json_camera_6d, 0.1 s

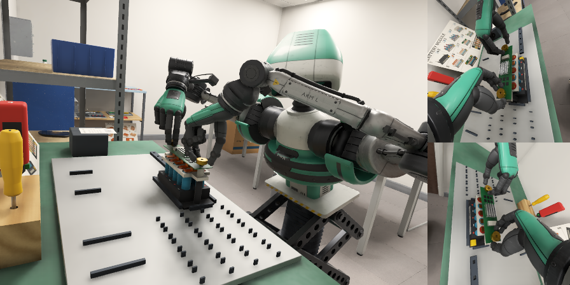R -111 -10 751, -13 96 25, -4 24 -97, 28, tips 15 24 125, 24 67 125, 7 67 125, -10 43 56, -21 41 51. L -23 34 618, -13 97 23, 85 22 -47, 25, tips 14 -26 124, 24 -67 125, 6 -67 125, -10 -42 57, -22 -41 51. Base. Camera 313, 13 -96 -24
{"right": {"position": [-0.111, -0.010, 0.751], "rotation": [0.991, 0.134, -0.004, -0.037, 0.245, -0.969], "gripper": 0.028, "thumb": [0.015, 0.024, 0.125], "index": [0.024, 0.067, 0.125], "middle": [0.007, 0.067, 0.125], "ring": [-0.010, 0.043, 0.056], "little": [-0.021, 0.041, 0.051]}, "left": {"position": [-0.023, 0.034, 0.618], "rotation": [0.504, -0.135, 0.853, 0.855, 0.221, -0.470], "gripper": 0.025, "thumb": [0.014, -0.026, 0.124], "index": [0.024, -0.067, 0.125], "middle": [0.006, -0.067, 0.125], "ring": [-0.010, -0.042, 0.057], "little": [-0.022, -0.041, 0.051]}, "base": [0.000, 0.000, 0.000]}

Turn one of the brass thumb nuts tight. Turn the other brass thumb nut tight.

{"right": {"position": [-0.112, -0.009, 0.750], "rotation": [0.917, 0.025, 0.399, 0.377, 0.278, -0.884], "gripper": 0.028, "thumb": [0.014, 0.026, 0.125], "index": [0.024, 0.068, 0.125], "middle": [0.007, 0.068, 0.125], "ring": [-0.010, 0.041, 0.060], "little": [-0.022, 0.039, 0.056]}, "left": {"position": [-0.023, 0.033, 0.619], "rotation": [0.104, -0.216, 0.971, 0.987, 0.141, -0.075], "gripper": 0.026, "thumb": [0.014, -0.026, 0.124], "index": [0.024, -0.067, 0.125], "middle": [0.006, -0.067, 0.125], "ring": [-0.010, -0.041, 0.061], "little": [-0.021, -0.039, 0.056]}, "base": [0.000, 0.000, 0.000]}
